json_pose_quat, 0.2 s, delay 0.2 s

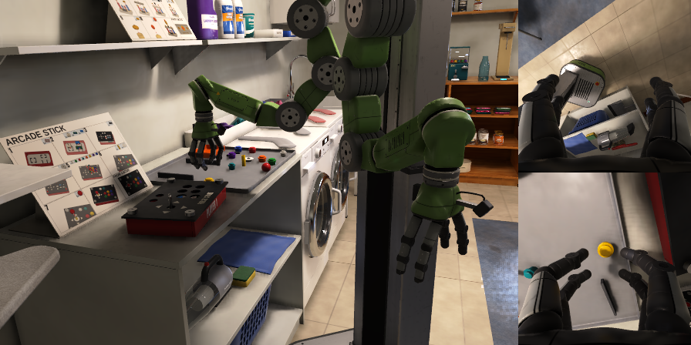R 379 -357 82, 1 -1 -100, 80 60 0, 45, tips 19 -30 146, 18 31 147, -18 30 146, -18 -30 146. L 80 447 72, 1 -1 -100, 92 39 0, 126, tips 18 74 147, 18 -74 147, -18 -74 147, -18 74 147. Base. Camera 570 1066 477, -24 -93 -29, -96 27 -5
{"right": {"position": [0.379, -0.357, 0.082], "rotation": [0.005, 0.448, 0.894, -0.003], "gripper": 0.045, "thumb": [0.019, -0.030, 0.146], "index": [0.018, 0.031, 0.147], "middle": [-0.018, 0.030, 0.146], "ring": [-0.018, -0.030, 0.146]}, "left": {"position": [0.080, 0.447, 0.072], "rotation": [0.005, 0.554, 0.832, -0.002], "gripper": 0.126, "thumb": [0.018, 0.074, 0.147], "index": [0.018, -0.074, 0.147], "middle": [-0.018, -0.074, 0.147], "ring": [-0.018, 0.074, 0.147]}, "base": [0.000, 0.000, 0.000]}

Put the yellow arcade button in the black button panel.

{"right": {"position": [0.386, -0.367, 0.075], "rotation": [-0.001, 0.448, 0.894, 0.000], "thumb": [0.018, -0.031, 0.146], "index": [0.018, 0.031, 0.146], "middle": [-0.018, 0.030, 0.147]}, "left": {"position": [0.087, 0.437, 0.076], "rotation": [-0.001, 0.554, 0.832, 0.000]}, "base": [0.001, -0.002, -0.001]}
